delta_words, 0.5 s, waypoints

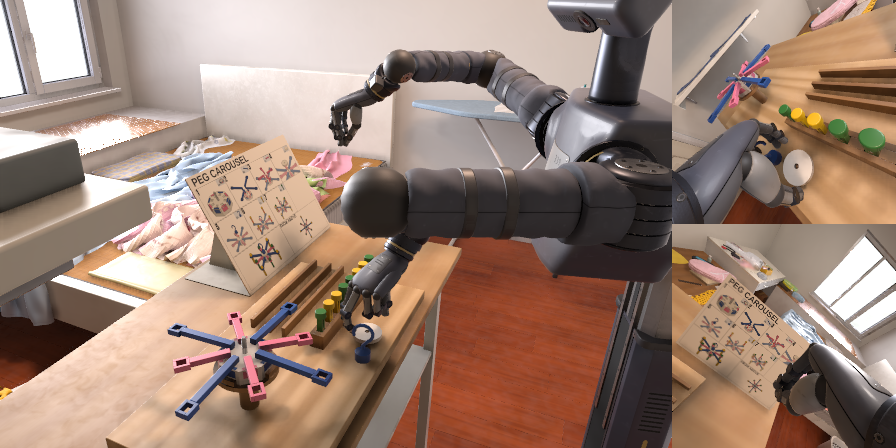R 14 339 1240, -13 99 4, -93 -14 35, 0, tips 14 39 123, 22 48 125, 4 50 125, -12 51 122, -28 53 109. L 59 574 834, 0 100 0, 83 0 56, 68, tips 15 -5 125, 23 -88 126, 7 -88 125, -10 -40 66, -22 -39 59. Base. Camera 1486, 0 41 91, 100 0 0

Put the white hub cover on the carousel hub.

R right 0t501504499i500502500m500500500r500501500l500500500 L left 1 down 30 open 1t500500500i500500500m500500500r500500500l500500500 B500500500
